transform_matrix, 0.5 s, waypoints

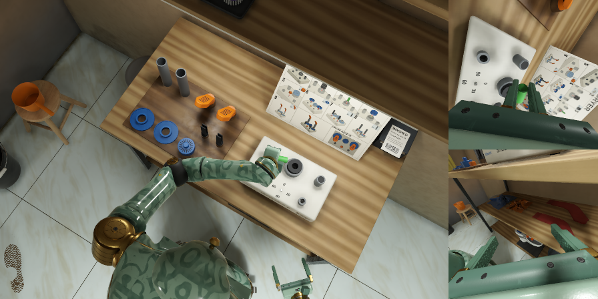R 287 -258 702, 68 63 -37, 70 -71 5, 110. L 553 -6 987, 53 1 -85, 83 20 52, 20. Base. Camera 144 -47 2266, 26 15 -95, 51 -86 0
right matrix: 0.236 0.698 0.676 0.287 0.295 -0.714 0.635 -0.258 0.926 0.050 -0.374 0.702; gripper: 0.110
left matrix: -0.174 0.830 0.530 0.553 0.980 0.199 0.010 -0.006 -0.097 0.521 -0.848 0.987; gripper: 0.020
base: 0.000 0.000 0.000

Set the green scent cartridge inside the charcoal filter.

right matrix: 0.236 0.698 0.676 0.287 0.295 -0.714 0.634 -0.258 0.926 0.050 -0.374 0.702
left matrix: 0.173 0.804 0.570 0.560 0.984 -0.171 -0.056 -0.021 0.052 0.570 -0.820 0.988; gripper: 0.000
